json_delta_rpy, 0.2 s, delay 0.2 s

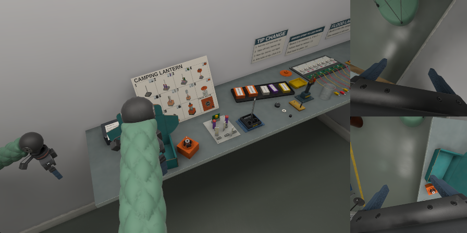R 745 -243 1223, 0 0 -100, 0 100 0, 110. L 441 243 939, 0 0 -100, 0 100 0, 110. Base. Camera 588 -633 1805, 40 59 -70, 76 -64 -10

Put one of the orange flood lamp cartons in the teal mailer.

{"right": {"position": {"x": -0.2, "y": 0.4, "z": 0.2}}, "left": {"position": {"x": 0.1, "y": 0.2, "z": -0.1}}, "base": {"forward": 5.1, "left": -21.9, "turn_left": 1.3}}
